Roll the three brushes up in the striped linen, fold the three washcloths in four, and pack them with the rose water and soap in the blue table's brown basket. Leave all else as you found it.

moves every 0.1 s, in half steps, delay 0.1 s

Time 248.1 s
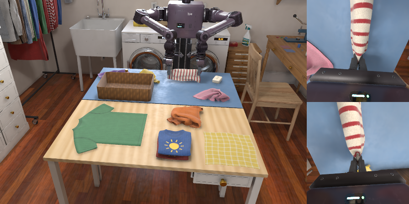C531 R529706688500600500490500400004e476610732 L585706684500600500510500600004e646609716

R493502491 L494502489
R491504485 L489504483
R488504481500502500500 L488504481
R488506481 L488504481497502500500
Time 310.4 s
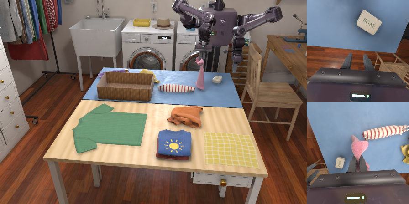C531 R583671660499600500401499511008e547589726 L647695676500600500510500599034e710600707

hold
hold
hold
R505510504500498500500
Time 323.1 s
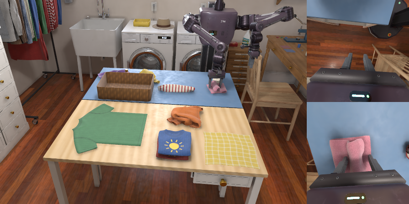C531 R610717653500600500400500496063e567618709 L681692691500600500510500599034e742603728

R492500503
hold
R494500502
hold
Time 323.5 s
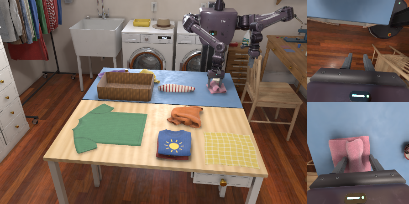C531 R609717653500600500400500496068e566618709 L681692691500600500510500599034e742603728

hold
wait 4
R497496502498500501497
R498494504498500501495
R500494503
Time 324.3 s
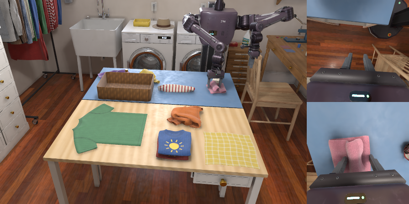C531 R608717653500600500400500496068e566618709 L681692691500600500510500599034e742603728

R501494502
R501494502500500500496
R502494503500500500494
R502492503500500500495
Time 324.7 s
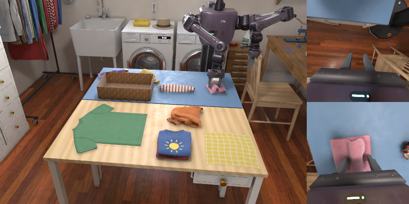C531 R609715653500600500400500497059e566618709 L681692691500600500510500599034e742603728

R502492503500500500494
R504494502500500500494
R505496504499500498494
R505496504499500498494
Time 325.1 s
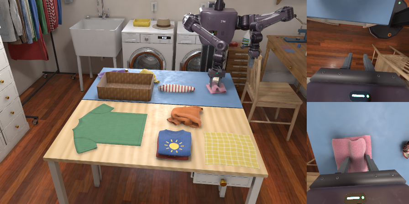C531 R610714653499600500400499497048e567617709 L681692691500600500510500599034e742603728

R502496503500500500494
R502496503500500500494
R501496502500500500494
R500496503500500500494
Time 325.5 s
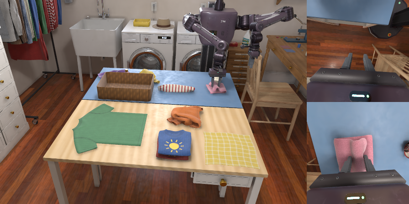C531 R611714653500600500400500497036e567617709 L681692691500600500510500599034e742603728

R500498503500500500494
R498498501500500500494
R497498502500500500494
R498498504500500500494
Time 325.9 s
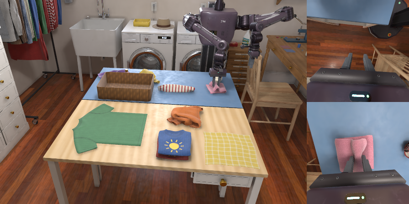C531 R611713653500600500400500496024e568617709 L681692691500600500510500599034e742603728

R498498504500500500494
R498498501500500500494
R498498501499500498494
R498498504499500498495
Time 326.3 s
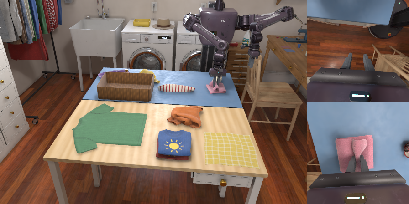C531 R611713653499600500400499496013e568617709 L681692691500600500510500599034e742603728

hold
R497498502500500500497
hold
R500500503500500500497
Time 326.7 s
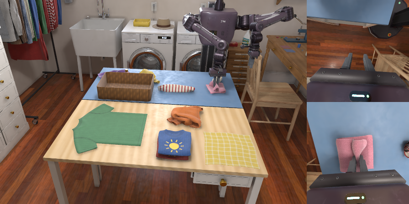C531 R611713653500600500400500496010e567617709 L681692691500600500510500599034e742603728

hold
R497498502500500500497
R497498502
hold
hold
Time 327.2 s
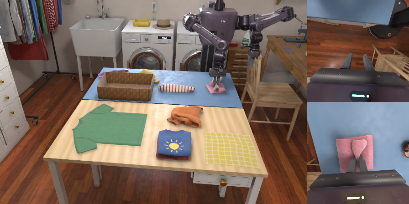C531 R611713653500600500400500496009e568617709 L681692691500600500510500599034e742603728

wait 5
R497492502
R497486502
R492482503
R487482503
R484484502
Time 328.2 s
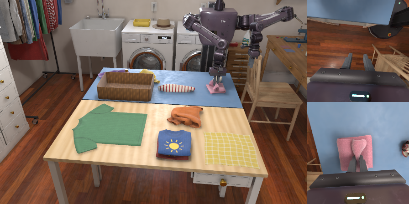C531 R610711653500600500400500496009e567616709 L681692690500600500510500599034e742603728

R482488503
R483492501
R486494501
R491496502
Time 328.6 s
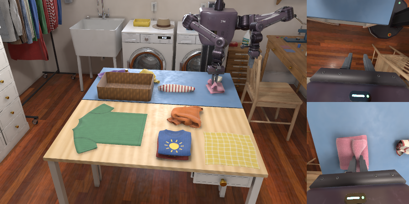C531 R607709653500600500400500496009e564614710 L681692691500600500510500599034e742603728

Re506496501
hold
hold
hold
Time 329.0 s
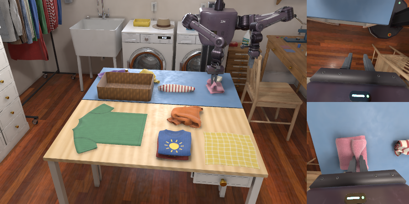C531 R606708653500600500400500496009e564613710 L681692691500600500510500599034e742603728

hold
R497504502
R495510504
R495512504502502499500
R495512504
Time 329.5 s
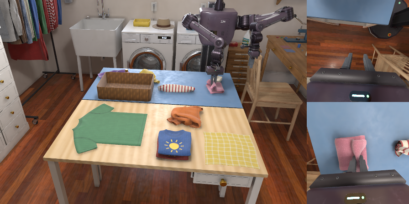C531 R606710653500600500400500497009e564614710 L681692691500600500510500599034e742603728

R497512502
R500512503
R505512504
R508512504
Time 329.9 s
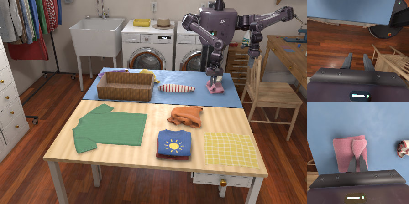C531 R606713653500600501400500497009e564616710 L681692691500600500510500599034e742603728

R512510503
R514508502
R512508503
R514508505
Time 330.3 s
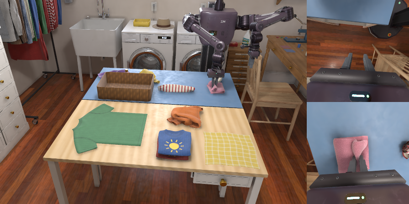C531 R609715653500600501400500497009e566617709 L681692691500600500510500599034e742603728

R514508505
R511506504
R511506504
R511508504
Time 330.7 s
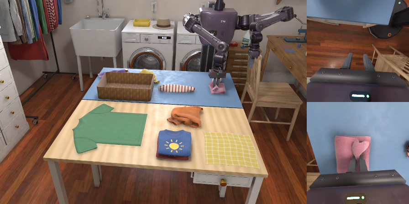C531 R611716653500600500400500498009e568619709 L681692691500600500510500599034e742603728

R508506504
hold
hold
hold
R498498501500500500500
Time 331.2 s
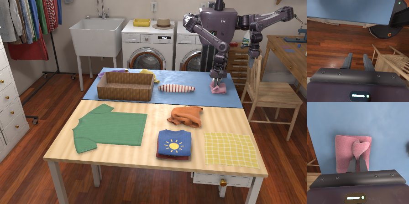C531 R613716653500600500400500497009e570619709 L681692691500600500510500599034e742603728

hold
hold
R498502504
hold
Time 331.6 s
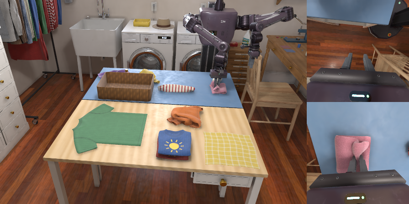C531 R613716653499600500400499497009e570619709 L681692691500600500510500599034e742603728

R498498501
hold
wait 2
R498498501
hold
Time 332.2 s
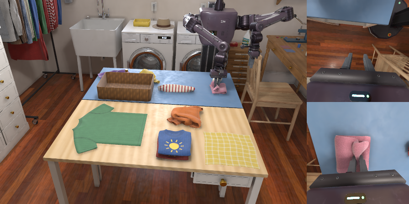C531 R613716653499600500400499497009e570619709 L681692691500600500510500599034e742603728

hold
R498500504
R498500504500500500504
hold
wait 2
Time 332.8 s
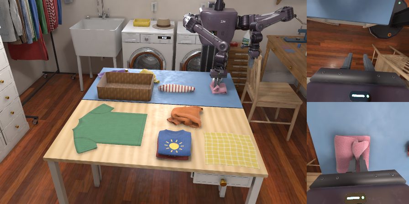C531 R613715653499600500400499497009e570619709 L681692691500600500510500599034e742603728

R497500502500500500504
R497504502499500498500
R495508504499500498504
R494508505
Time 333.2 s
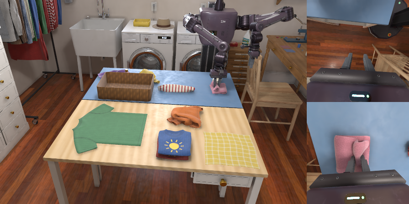C531 R613716653500600500400500497018e570619709 L681692691500600500510500599034e742603728

R494504505500500500505
R492500503
R492500503500500500504
R492500503
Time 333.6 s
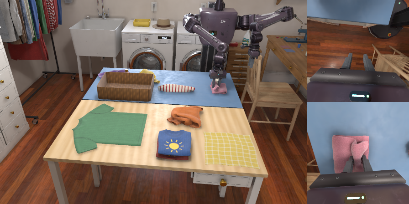C531 R612717653500600500400500497027e569619709 L681692691500600500510500599034e742603728

R494500502500500500504
R492500503
R492500503500500500504
R491500502
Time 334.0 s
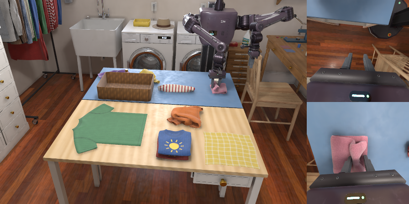C531 R611717653500600500400500497035e568619709 L681692691500600500510500599034e742603728

R493500501500500500504
R493500501
R494500502500500500504
R492500503
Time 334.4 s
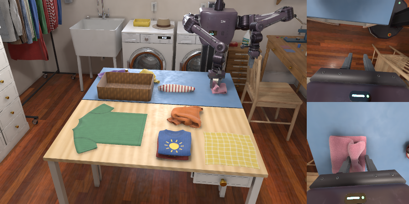C531 R610717653500600500400500497043e567619709 L681692691500600500510500599034e742603728

R492500503500500500505
R492500503
R494500502498500501504
R494500502
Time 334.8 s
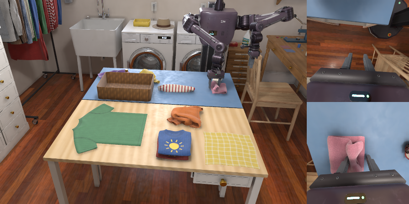C531 R608717653501600501400501497052e566619709 L681692691500600500510500599034e742603728

R494500502500500500500
R491500502
R491500502
hold
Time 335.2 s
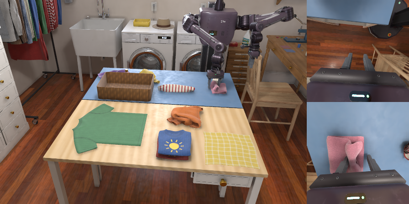C531 R607717653500600500400500497056e565619709 L681692691500600500510500599034e742603728

hold
R505500504
R515500503
R522500503
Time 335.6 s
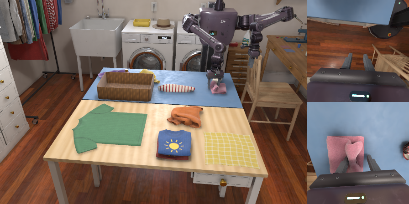C531 R607717653500600500400500497056e565619709 L681692691500600500510500599034e742603728

R524500502
R524502502
R525502503
R528500504500502500500
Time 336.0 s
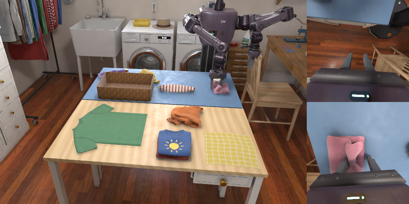C531 R613717653500600500400500497056e570620708 L681692691500600500510500599034e742603728

R530500502
R530500502
R530500502
R530500502
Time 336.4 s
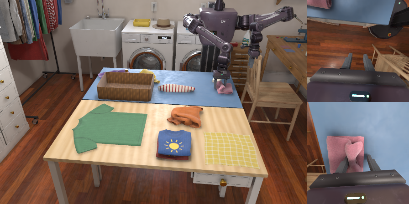C531 R619717653500600500400500498056e575621708 L681692691500600500510500599034e742603728

R530500502498502501500
R530500502
R528502504
R525502503
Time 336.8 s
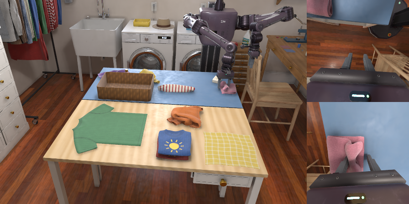C531 R626717652500600500400500499056e582623708 L681692691500600500510500599034e742603728

R522500503e535504506
R520500503
R518500504
R511502504500502500500
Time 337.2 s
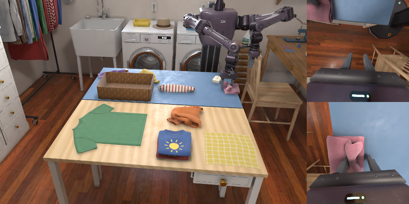C531 R631717652499600500400499499056e588623709 L681692691500600500510500599034e741603728

hold
hold
hold
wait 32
R498472504 L498500494496512501500
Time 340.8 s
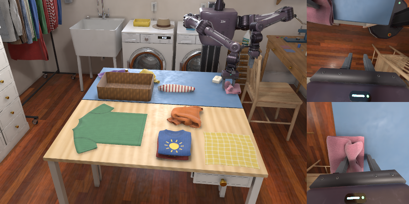C531 R633717652500600500400500500056e589624709 L681692691500600500510500599034e741603728

R498444504 L499502486490524500504
R496440505499500498500 L498502484488528501500
R495452506 L496504485488528501506
R491464507500496500500 L497504482490526503500
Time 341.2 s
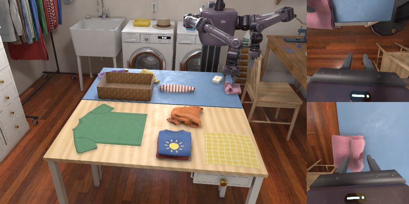C531 R633708653500600500400500500056e587619710 L681692688499600495524505597034e742604729

R487472510500492500500 L497504482488526504504
R480478513500488500500 L497506482486528505500
R471480515500484500500 L495506484489528506503
R462480517502480499500 L494506482489528506500
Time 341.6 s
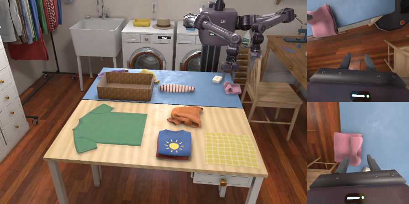C531 R631702654500600499400500494056e583614710 L680694683494599487544515589042e745607731

R456482521502474499500e458472505 L494508479489528509500
R452482522500470500500 L493508478487528510500e518530514
R447484523500468500500 L494508479487526510503e518534514
R446486524500468500500 L493508481489526511500e511528511
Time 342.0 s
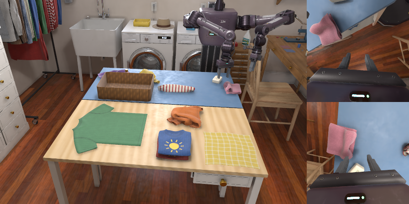C531 R622698658500600500403500476056e572607711 L679696678484597481560525576045e749611734

R444488526500466500500 L491508479489528511500e513524513
R446488524500464500500 L490508477489528511500
R447490523500466500500 L490510477489526511500
R452492522501468502500 L493510478490526513500
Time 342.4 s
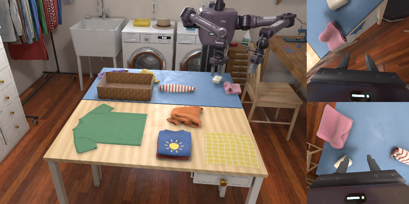C531 R610695663501600500413500451056e559602714 L678698673472593478572536559048e752617737

R456494521501470502500 L491510479490526513500
R460494521500472500500 L490510477490524513500
R460494521500472500497 L490510477491522515500
R462494519500472500500 L487510477492524516500e496516488
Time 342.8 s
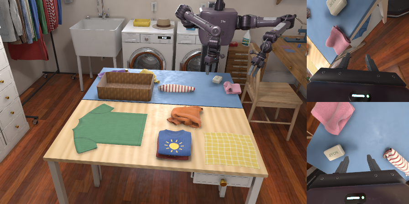C531 R601694667500600500426500432056e551599718 L676701668458588478578547542048e753620738

R465494520500474500500 L486512478492524516500e496520485
R466494519500474500494 L483514478493522518500
R466496519500474500500 L481512479495522519500
R468496517500474500497 L481512479495522519500
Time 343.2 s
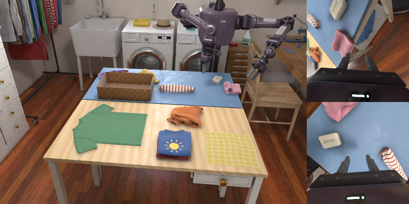C531 R593693671500600500442500418050e544596722 L673704662444581482577559525048e752623736

R468496517500476500494e485488517 L480514480496522521500
R471496518500476500500e487490515 L480514480496522521500
R471496518500476500496e480500513 L480512480497522520500
R472496516500476500500e480504510 L477512480499520521500
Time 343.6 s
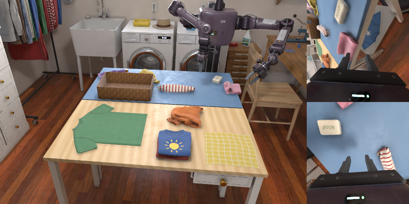C531 R586692675500600500459500409044e539594727 L669707657430570491570571510048e748626729

R472498516500478500496 L477514480499520521500
R474498515500478500500e480506510 L480514480499518521500
R475498517500478500497e478514507 L480512480499518521500
R477498516500478500500e481510507 L481512482499518521500
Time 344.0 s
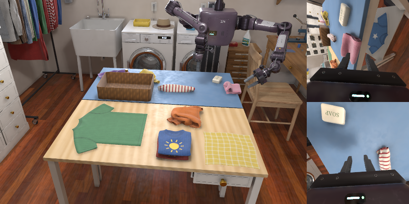C531 R581692678500600500476500403036e534594730 L664710653419558502558581500048e741630721

R478498514500480500500 L481510482499518518500
R486498511500488500500 L488508491500510510500
L494502499
L500498503498500501500
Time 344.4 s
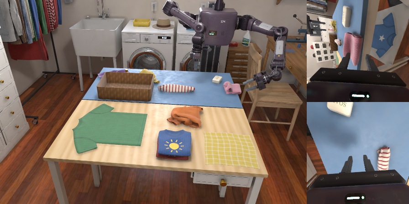C531 R576692680500600500489500401033e530595733 L661713649413547512547588493048e733636713

hold
hold
hold
R498500501
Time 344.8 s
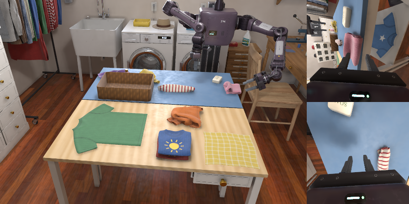C531 R577692680500600500490500401033e530595733 L661713649412547512546588493048e734637714

R498500501 L497498502
R500500500
hold
hold
